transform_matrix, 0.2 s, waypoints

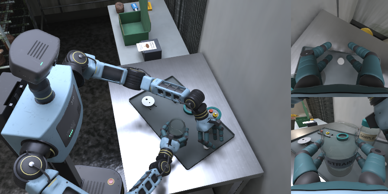R 525 125 86, 25 95 -17, 97 -26 -1, 72, tips 19 -44 131, 19 44 131, -19 44 131, -19 -44 131. L 692 87 84, 50 -41 -77, -63 -77 0, 38, tips 19 27 131, 19 -27 131, -19 -27 131, -19 26 131. Base. Camera 482 -522 1118, -9 62 -78, 99 13 -1
right matrix: 0.049 0.966 0.252 0.525 0.160 -0.257 0.953 0.125 0.986 -0.006 -0.167 0.086; gripper: 0.072; thumb: 0.019 -0.044 0.131; index: 0.019 0.044 0.131; middle: -0.019 0.044 0.131; ring: -0.019 -0.044 0.131
left matrix: 0.595 -0.632 0.496 0.692 -0.484 -0.775 -0.408 0.087 0.642 0.003 -0.767 0.084; gripper: 0.038; thumb: 0.019 0.027 0.131; index: 0.019 -0.027 0.131; middle: -0.019 -0.027 0.131; ring: -0.019 0.026 0.131
base: 0.000 0.000 0.000

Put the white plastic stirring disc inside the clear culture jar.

right matrix: 0.048 0.967 0.250 0.524 0.159 -0.254 0.954 0.126 0.986 -0.006 -0.166 0.087; gripper: 0.057; thumb: 0.019 -0.032 0.131; index: 0.019 0.025 0.130; middle: -0.019 0.024 0.130; ring: -0.019 -0.025 0.130
left matrix: 0.587 -0.648 0.485 0.679 -0.495 -0.762 -0.418 0.090 0.640 0.005 -0.768 0.066; ring: -0.019 0.027 0.131
